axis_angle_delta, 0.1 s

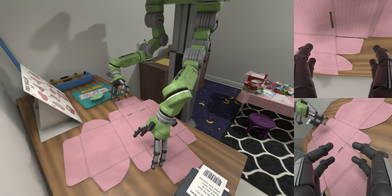R 601 -23 867, 45 76 -47, 55 -65 -52, 40, tips 18 -28 147, 18 28 147, -18 28 147, -18 -28 147. L 737 335 835, 34 -20 -92, 28 95 -10, 126, tips 18 74 147, 18 -74 147, -18 -74 147, -18 74 147. Base. Camera 979 571 1287, -60 -59 -54, -69 72 -1

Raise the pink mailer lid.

right position: 0.6 -0.1 -1.7; rotation: -0.64 -0.76 0.10 4.7; gripper: 4.0; thumb: 0.0 0.0 0.0; index: 0.0 0.0 0.0; middle: 0.0 0.0 0.0; ring: 0.0 0.0 0.0
left position: 0.6 0.0 -3.3; rotation: -0.46 0.89 0.00 0.7
base: 0.0 0.0 0.0
